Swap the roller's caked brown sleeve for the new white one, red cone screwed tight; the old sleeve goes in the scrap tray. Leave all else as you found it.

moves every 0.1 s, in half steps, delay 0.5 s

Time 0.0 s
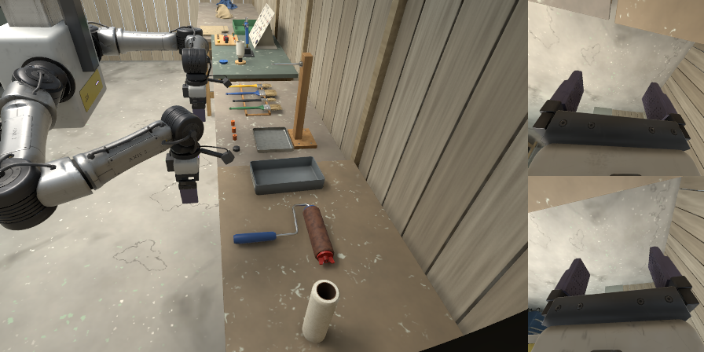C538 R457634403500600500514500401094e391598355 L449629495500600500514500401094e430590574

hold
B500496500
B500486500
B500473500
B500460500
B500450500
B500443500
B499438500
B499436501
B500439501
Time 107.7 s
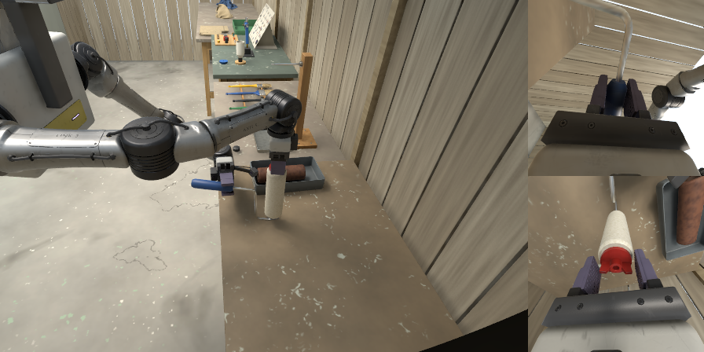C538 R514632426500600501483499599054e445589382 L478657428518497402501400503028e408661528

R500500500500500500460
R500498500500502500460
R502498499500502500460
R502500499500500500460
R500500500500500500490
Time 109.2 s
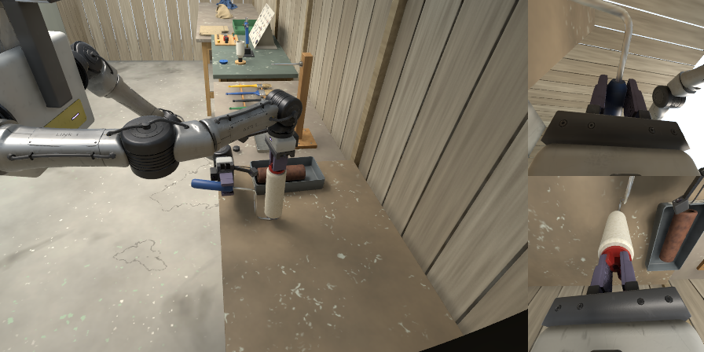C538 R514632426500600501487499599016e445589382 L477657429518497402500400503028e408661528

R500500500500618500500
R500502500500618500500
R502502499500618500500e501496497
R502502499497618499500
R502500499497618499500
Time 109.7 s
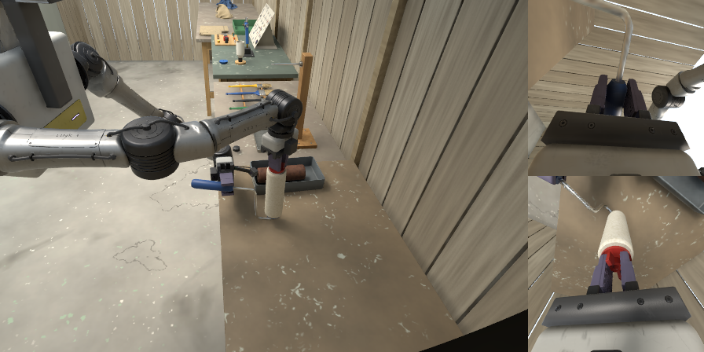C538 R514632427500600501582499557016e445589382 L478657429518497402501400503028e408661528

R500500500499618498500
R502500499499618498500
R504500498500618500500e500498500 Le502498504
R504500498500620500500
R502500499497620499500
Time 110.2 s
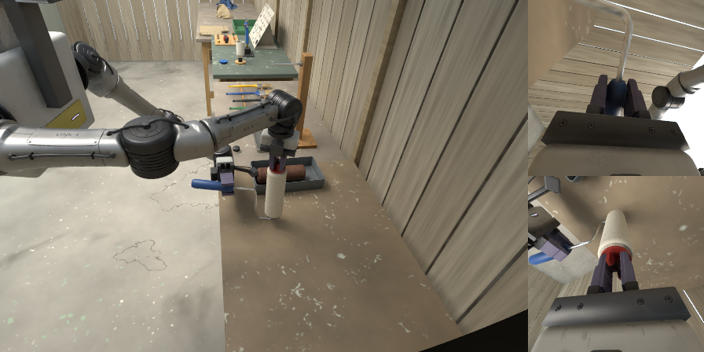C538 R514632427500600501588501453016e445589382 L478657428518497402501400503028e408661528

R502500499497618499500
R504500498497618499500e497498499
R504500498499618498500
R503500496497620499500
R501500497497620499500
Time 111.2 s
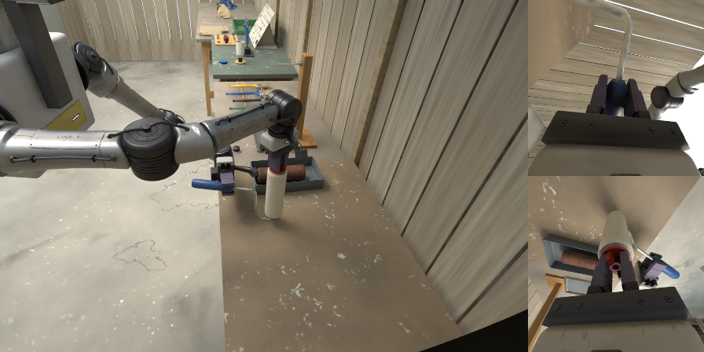C538 R514632427500600501411500455016e445591382 L478657428518497402501400503028e409661528

hold
hold
hold
R500500500497498499538
R500500500497494499500
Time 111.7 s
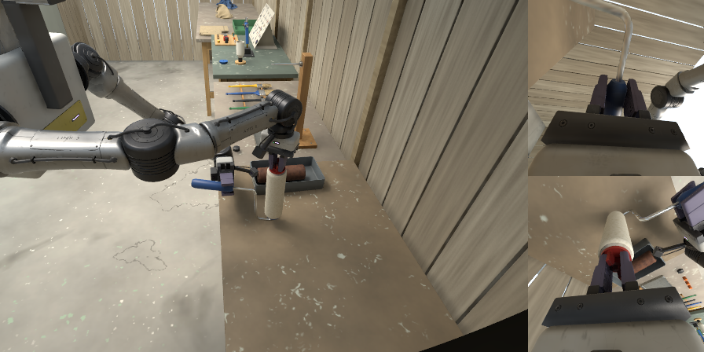C538 R514632427500600501416499554016e445591382 L478657428518497402501400503028e409661529

R500500500500492500500
R502500499500484500500
R502500499499446498500e502492499
R501500502499406498500
R500500500500388500500
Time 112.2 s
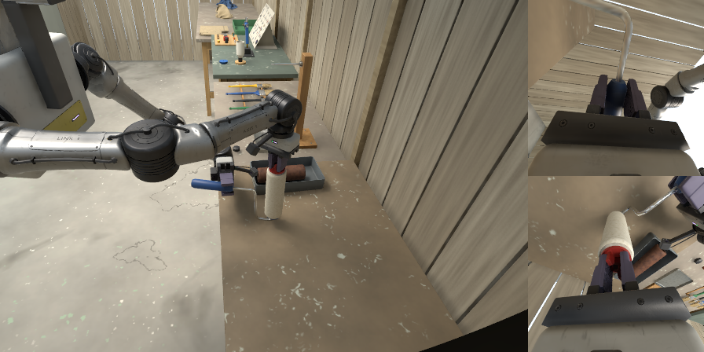C538 R514632427500600501417500556016e445591382 L478657428518497402501400503028e409661528

R500502500500384500500
R500500500500384500500
R500500500500382500500e500492500
R500500500499382498500
R500498500499384498500
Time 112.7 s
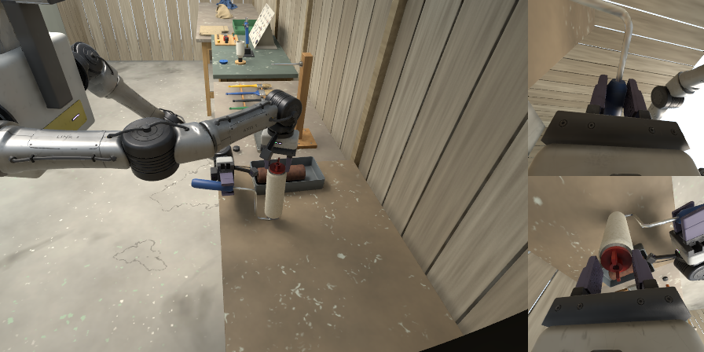C538 R514632427500600501400500499054e445591382 L478657428518497402501400503028e409661529

R500500500500384500500
R500500500500384500500
R500500500500384500500
R500500500499382498500e500494500 Le502500499
R500500500499384498500
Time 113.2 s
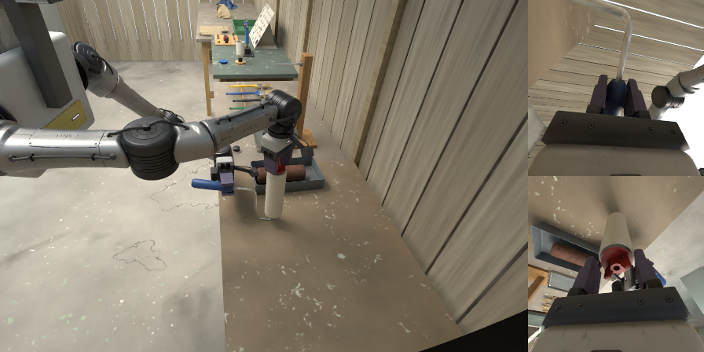C538 R514632426501600501454501411054e445590382 L478657428518497402501400503028e409661528

R502500499500384500500
R500500500500384500500
R498500501499384498500e500494500 Le500500500
R500500500499382498500
R502498499500382500500
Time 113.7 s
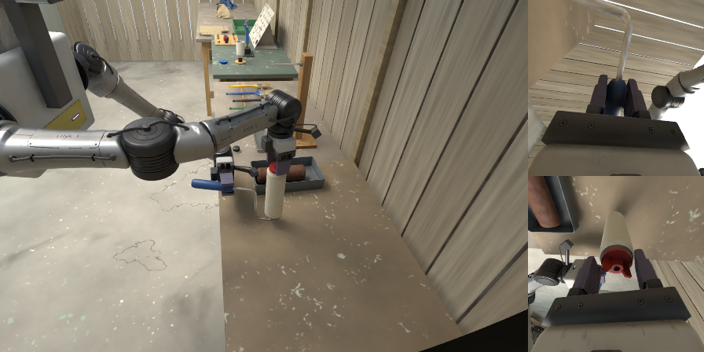C538 R514632426501600501557500418054e445590382 L478657428518497402501400503028e409661528

R501500502500384500500
R500500500499384498500
R500500500499384498500e501494497
R502500499500384500500
R502498499500384500500
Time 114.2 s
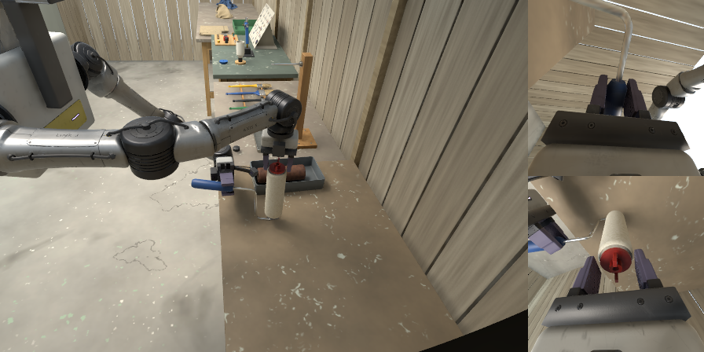C538 R514632426500600501599500512054e445589382 L478657428518498402501400503028e409661529

R500500500500382500500
R500500500499384498500
R500500500499392498500e500496496
R500500500500432500500
R500500500500474500500
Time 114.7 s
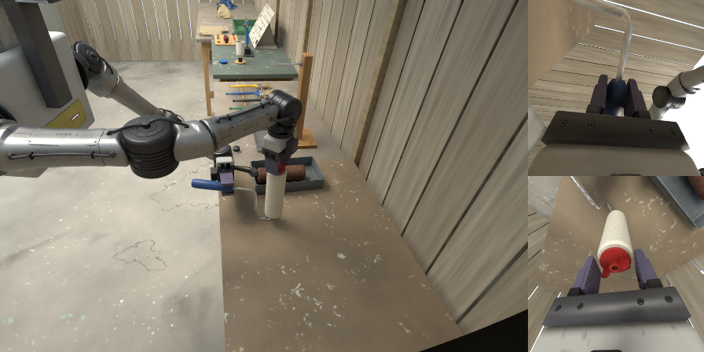C538 R514632426500600501536499593054e445589382 L478657428518497402501400503028e408661528

hold
hold
R502498499500500500460
R502498499500500500460
R500500500500500500460
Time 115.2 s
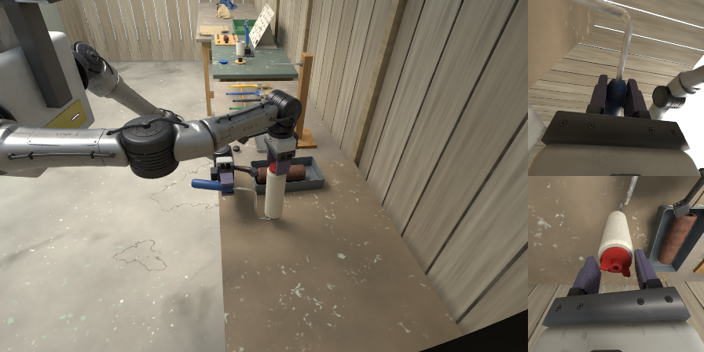C538 R514632427500600500463500593054e445589382 L478657428518498402501400503028e408661528

hold
R500500500500500500460
R500500500500500500460
R504500498500502500490
R502500499500502500477
R500500500
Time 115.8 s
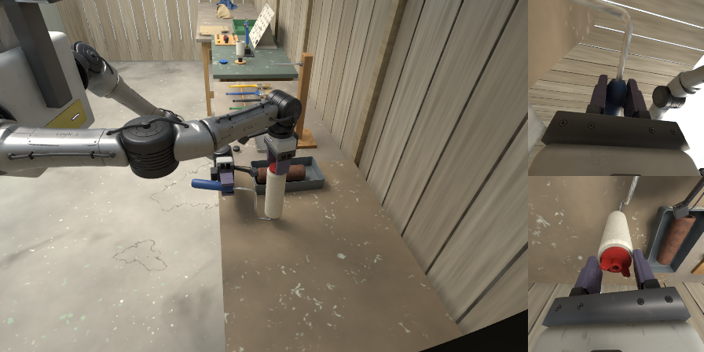C538 R514632426500600500463500593043e445589382 L478657428518498402501400503028e408661528

hold
hold
hold
R500500500500508500500
R500500500500548500500
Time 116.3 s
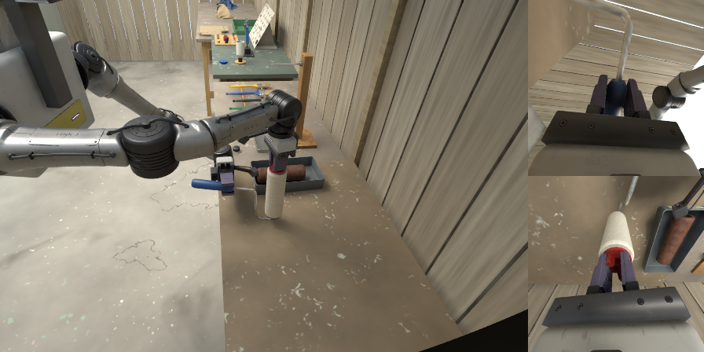C538 R514632427500600501464499593023e445589382 L478657428518497402501400503028e408661528

R500500500500592500500
R500500500500612500500e500498500 Le500502500
R502500499500618500500
R502500499500618500500
R502500499497618499500
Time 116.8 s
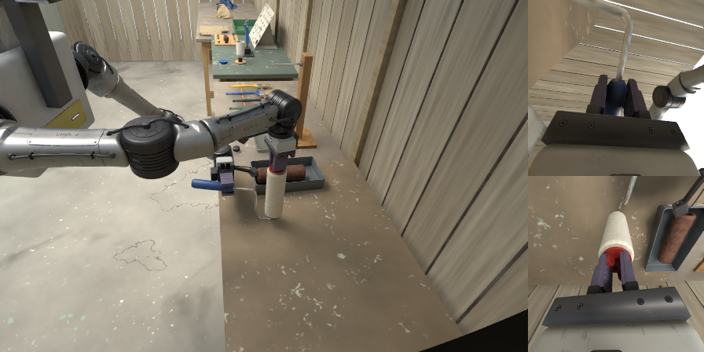C538 R514632427500600501478499598016e445589382 L478657428518498402501400503028e408661528

R500500500497618499500e502496499
R500500500499618498500
R502500499500618500500
R503500501500618500500
R501500502500618500500e502496499
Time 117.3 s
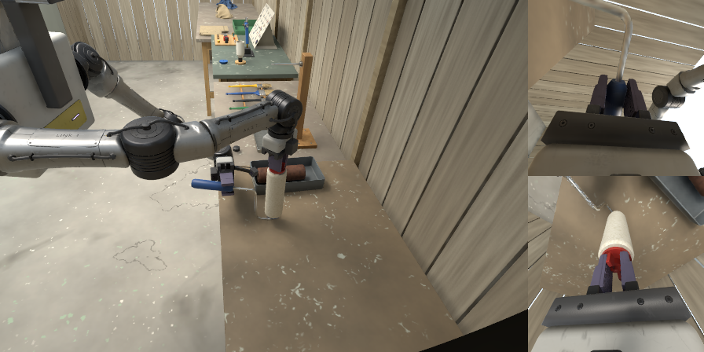C538 R514632426500600501575500566016e445590382 L478657428518497402501400503028e408661528

R500500500499618498500
R502500499499618498500
R502500499500618500500
R502500499500618500500
R502500499497618499500e501498502
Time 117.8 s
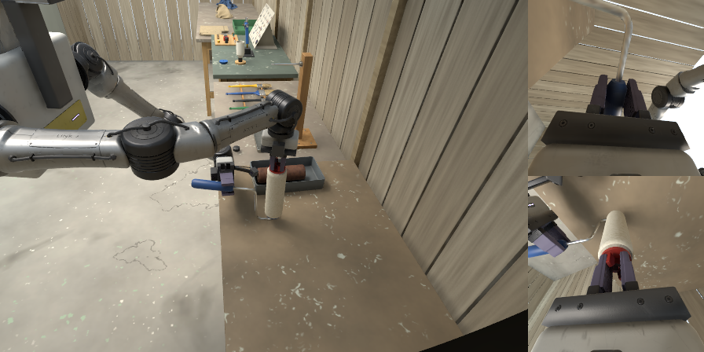C538 R514632427500600501593501463016e445589382 L478657428518497402501400503028e408661528

R502500499497618499500
R502500499497618499500
R502500499499618498500
R502500499499618498500e501498497 Le501498502
R502500499497618499500
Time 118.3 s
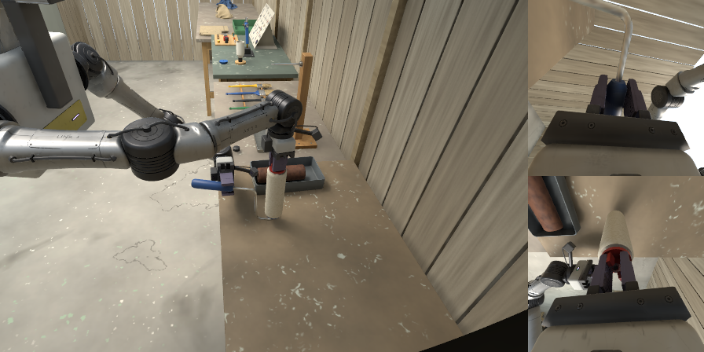C538 R514632427499600501510501401016e445590382 L478657428518497402501400503028e408661528

R502500499497618499500
R500500500497618499500
R500500500500618500500e501498497
R502500499500618500500
R503500501498610501500
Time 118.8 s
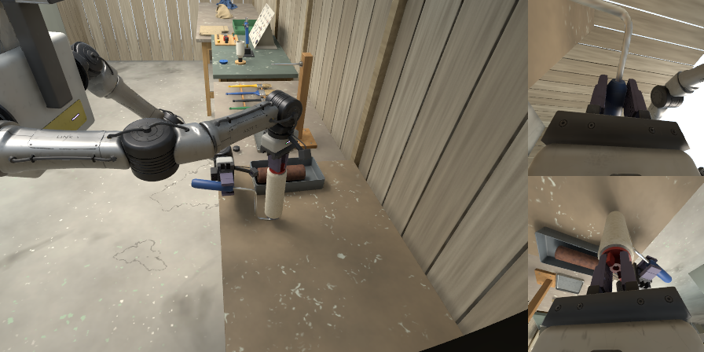C538 R514632426500600501416500446016e445590382 L478657428518497402501400503028e408661528

R501502502497570499500
hold
R500500500499504498500
hold
hold
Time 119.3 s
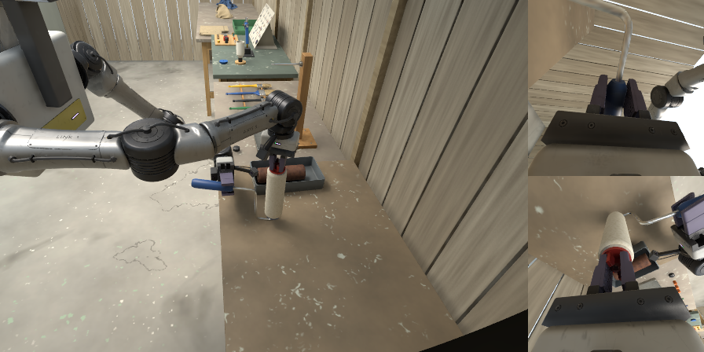C538 R514633426500600501412499548016e445591383 L478657428518497402501400503028e408661528

R500500500499496498538
R502500499499492498500
R502500499500492500500 L500498500503500501500
R500500500499486498500
R500500500499448498500
R500502500499406498500e502494499
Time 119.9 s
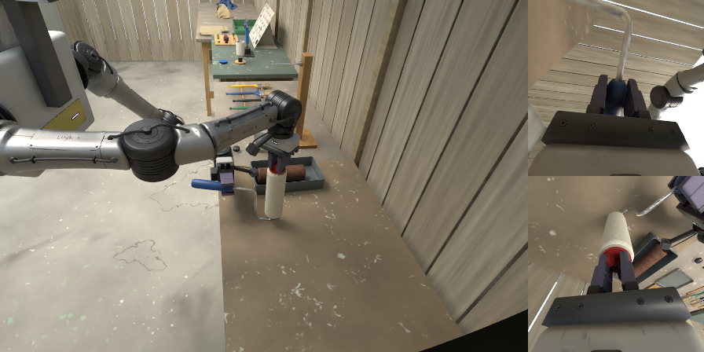C538 R514633427500600501418500557016e445591382 L478657428518497402501400503028e408661528

R501500502499386498500
R500500500497382499500
R500500500498384501500
R500500500500384500500
R500500500500384500500e498494496
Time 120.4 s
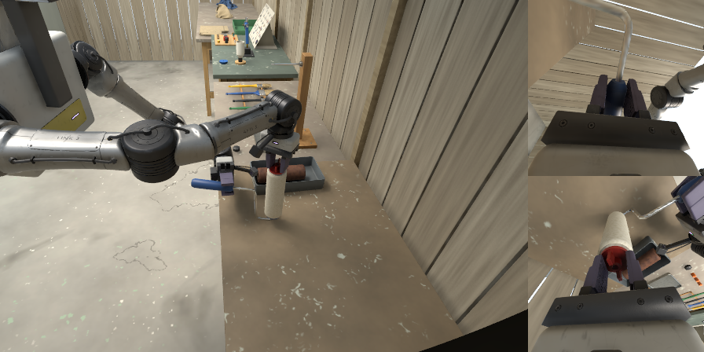C538 R514633426500600501405500531040e445591382 L478657428518498402501400502028e408661528

R500500500500384500500
R500498500500384500500
R500502500500384500500
R502500499499384498500
R500500500499384498500e501494497
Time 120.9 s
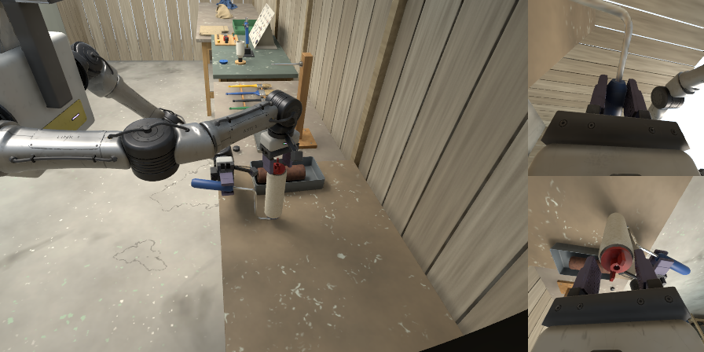C538 R514633427500600501428501430054e445590382 L478657428518498402501400502028e409661529

R500500500500384500500
R502500499500382500500
R501500502500382500500
R500500500499384498500
R500500500499384498500e500496496
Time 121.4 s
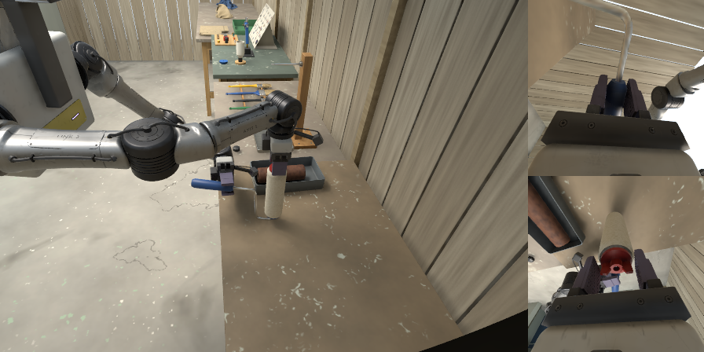C538 R514633427501600501528500404054e445590382 L478657428518498402501400502028e408660529

R499500498500384500500
R500498500500382500500
R500498500499382498500
R500500500499384498500e501494497
R500500500500384500500
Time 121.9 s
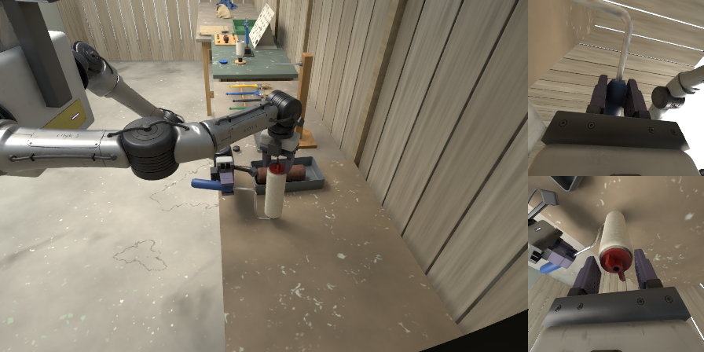C538 R514633427501600501598500480054e445590382 L478657428518498402501400502028e409661529

R503500501500384500500
R501500502500384500500
R500500500499384498500
R502500499499392498500e501494497
R502500499500432500500
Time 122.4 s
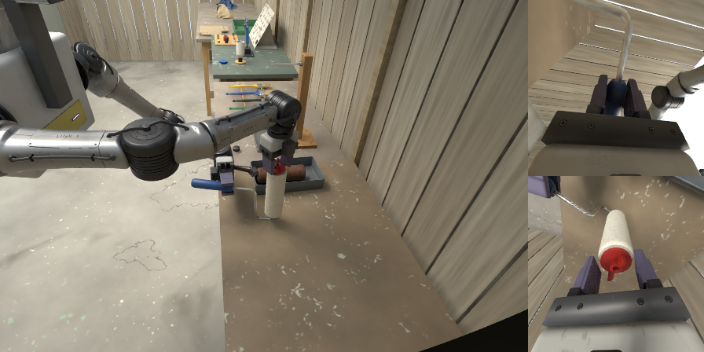C538 R514633426501600500564499577054e445589382 L478657428518498402501400502028e408661529

R500498500500476500500
R500500500500496500500
hold
R500500500
R500500500500500500460
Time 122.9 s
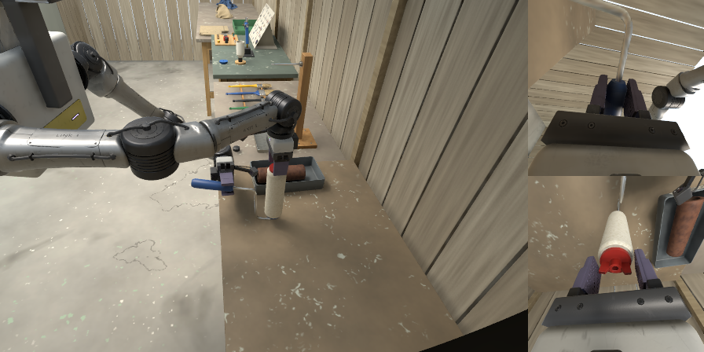C538 R514633426501600500468500595054e445589382 L478657428518498402501400502028e409661529

R500500500500500500460
R500500500500500500460
R500500500500500500460
R500500500500500500490
R501502497500500500461
R500500500500508500500 L500500500
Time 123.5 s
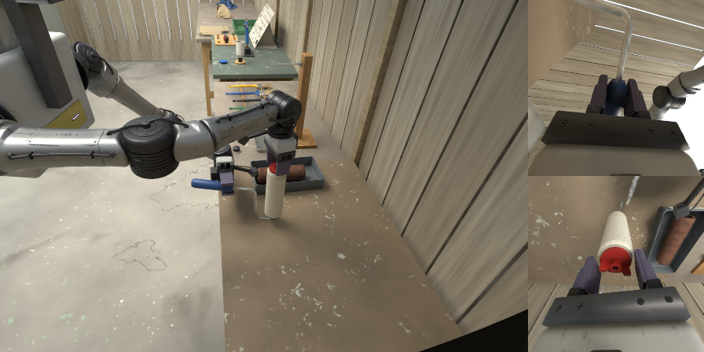C538 R514633426500600500463500593054e445589382 L478657428518498402501400502028e409661529

R500500500498550501500
R500500500498594501500
R500500500500614500500
R500500500500618500500e501496497
R502500499500618500500
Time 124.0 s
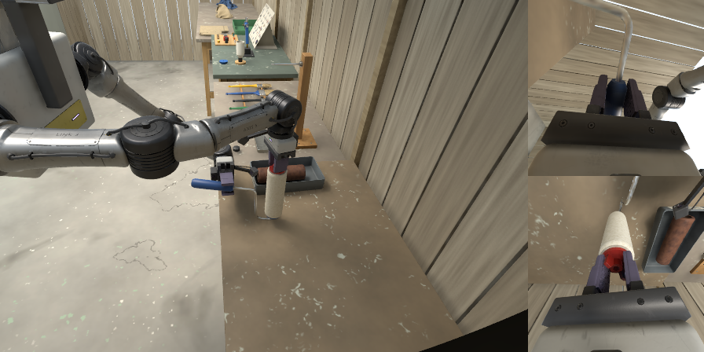C538 R514633426500600501463499593017e445589382 L478657428518498402501400502028e409661529

R503500501500618500500
R500500500500618500500
R500500500499620498500
R502500499499618498500e501498497
R502500499500618500500
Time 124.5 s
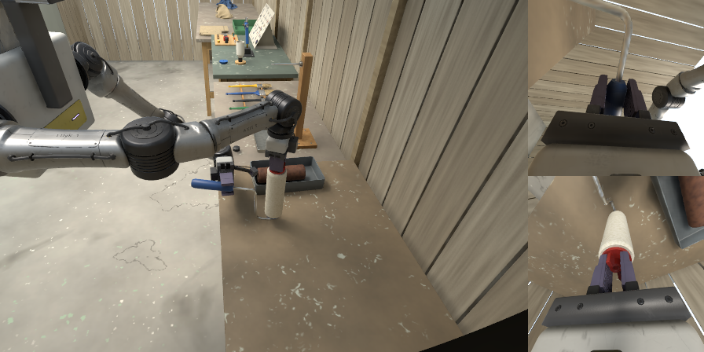C538 R514633426500600501550499587016e445589382 L478657428518498402501400502028e409661529

R503500501500618500500
R501502502500618500500
R500500500499618498500e500496496 Le501500502
R502500499499618498500
R502500499499618498500
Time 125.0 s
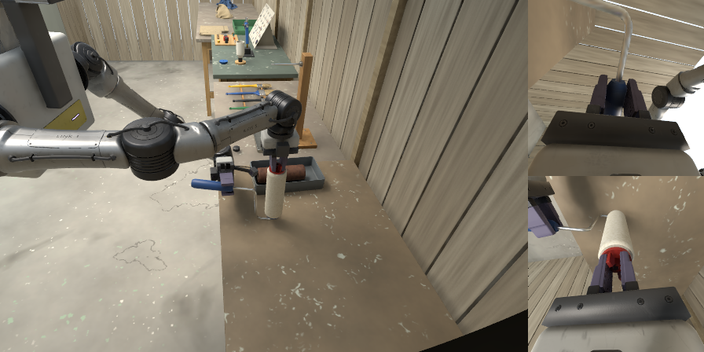C538 R514633426500600501600500495016e445590382 L478657428518498402501400502028e408661528

R503500501499618498500
R502502499499618498500e504498498
R502502499499618498500
R502500499499618498500
R500500500497620499500
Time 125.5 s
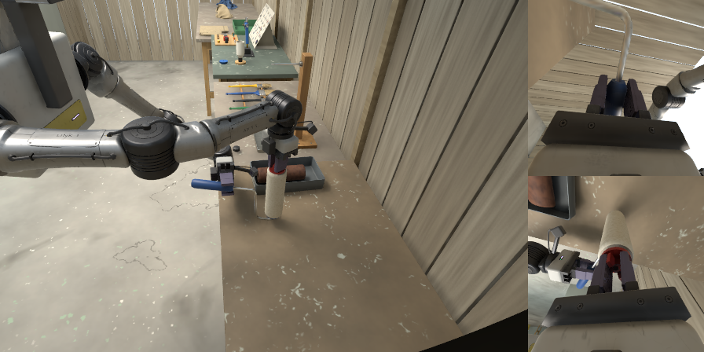C538 R514633426499600501542501409016e445590382 L478657428518498402501400502028e408661528

R500500500497620499500
R502500499500618500500e502498499
R502500499500618500500
R502500499499618498500
R501502502497618499500
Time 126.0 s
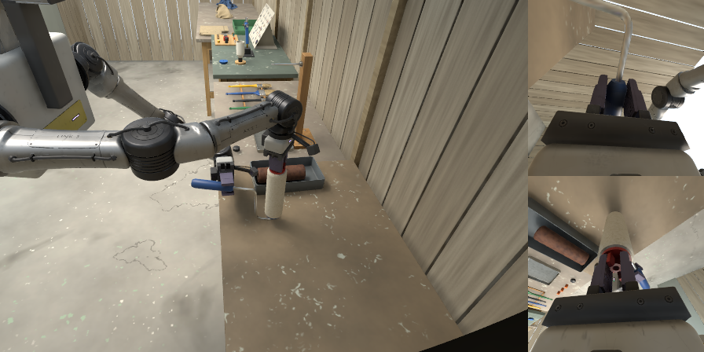C538 R514633426500600501438501421016e445591382 L478657428518498402501400503028e409661528

R500500500500610500500e502500499
R500500500499570498500
hold
R503500501499504498500
R503500501
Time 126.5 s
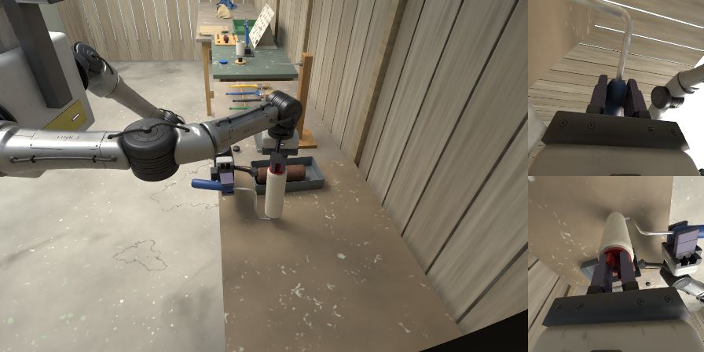C538 R514633426500600501402500519016e445591383 L478657428518498402501400503028e408661528

hold
R500500500499500498538
R500500500499496498500
R502500499499494498500
R502500499499492498500
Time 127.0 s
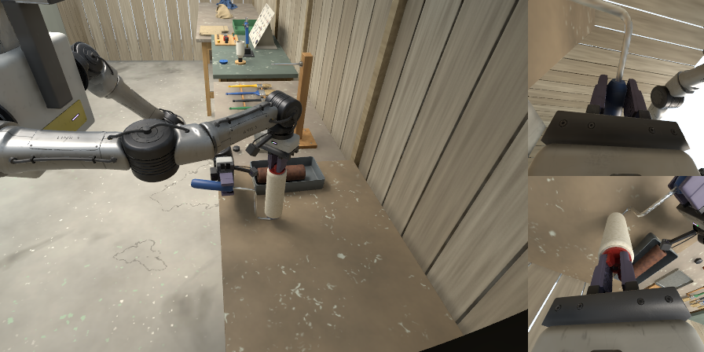C538 R514633426500600501418499558016e445591383 L478657428518498402501400503028e408661528

R500500500500484500500
R500500500500448500500
R500500500499412498500
R500500500499394498500
R500500500500388500500e499494498
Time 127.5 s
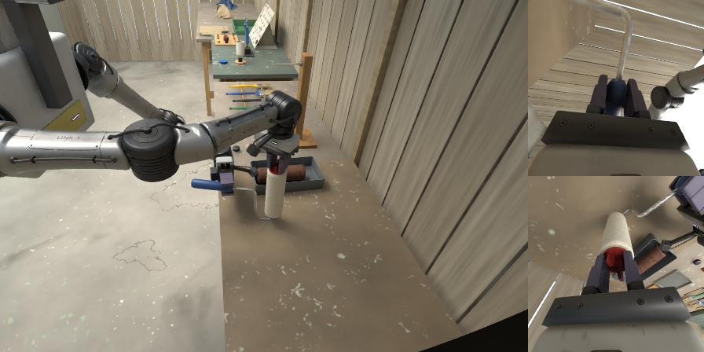C538 R514633426500600501416500555035e445591382 L478657428518498402501400502028e409661529

R501500502500388500500
R503500501500388500500
R500500500500388500500
R500500500500388500500e500494500
R500500500499388498500
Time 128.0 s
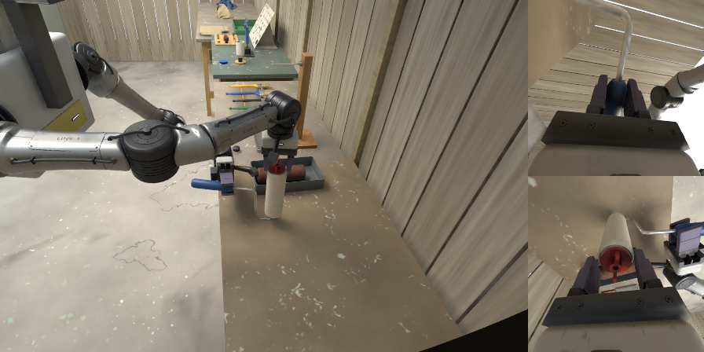C538 R514633426500600500402500481054e445591382 L478657428518498402501400502028e409661529

R500500500499388498500
R500500500500388500500
R500500500500396500500
R500500500500434500500
hold
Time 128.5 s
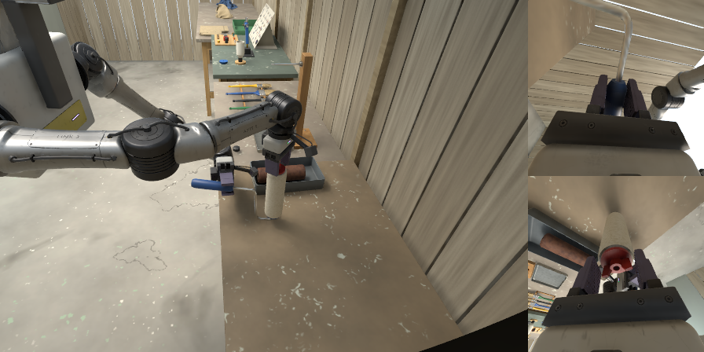C538 R514633427501600500467501406054e445590382 L478657428518498402501400502028e409661529

hold
hold
R500500500500500500460
R500500500500500500460
R502500499500500500460
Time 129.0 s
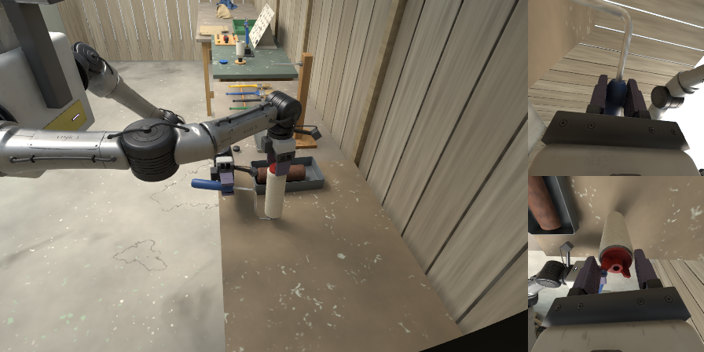C538 R514633426500600501537501407054e445591382 L478657428518498402501400502028e409661529

R502500499500500500460
R500500500500500500460
R501500497499500498490
R499500498500524500477e501494497
R502500499498566501500
R502500499498596501500
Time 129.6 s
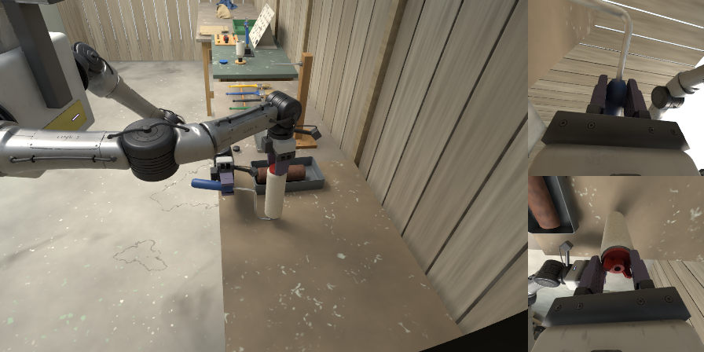C538 R514633427500600501537501407038e445591382 L478657428519498402502400503028e409661529

R500500500500606500500
R500500500500606500500e498498496
R502500499500606500500
R502500499500590500500
R500500500499560498500
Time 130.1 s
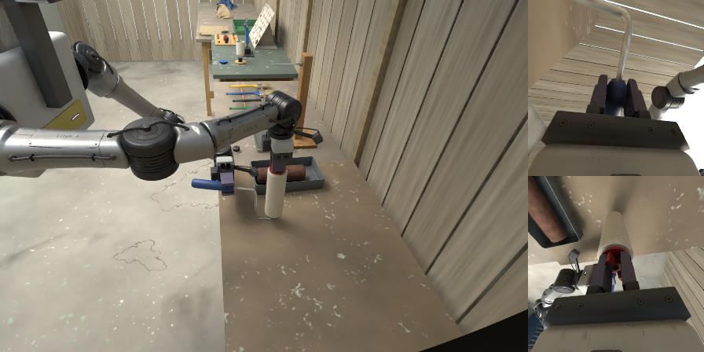C538 R514633427500600501496501400017e445590382 L478657428518498402501400502028e408661528

R502500499499538498500
R502500499499530498500
R503500501499526498500
R500500500499518498500
R500500500499512498500
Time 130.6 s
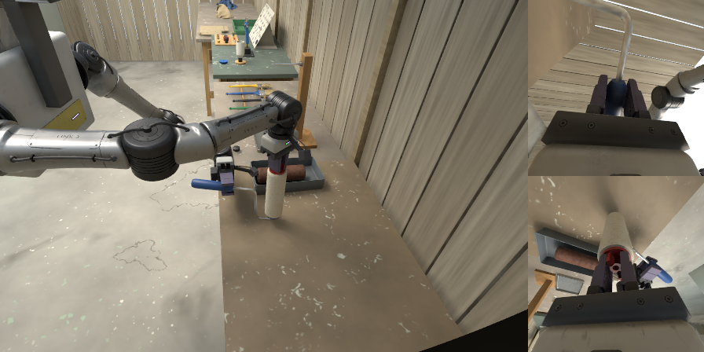C538 R514633427500600501424501435016e445591382 L478657428518498402501400502028e408661528

R502500499499510498500
R503500501499512498500
R501500502499512498500
R500500500499512498500
R502500499500512500500
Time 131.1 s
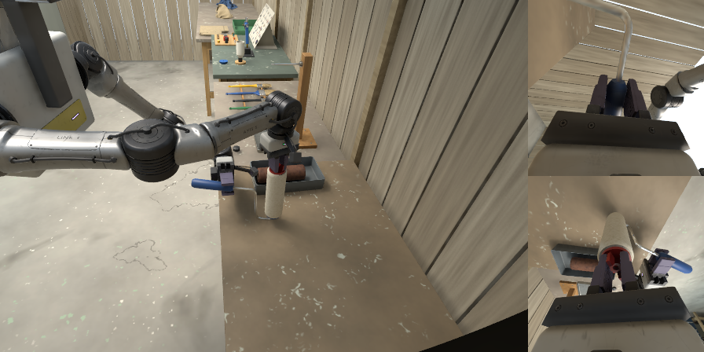C538 R514633426500600501413501451016e445591382 L478657428518498402501400503028e408661528

R502500499500510500500
R501500502499510498500
R501500502499512498500
R502500499500512500500
R500500500500500500500 L500498500
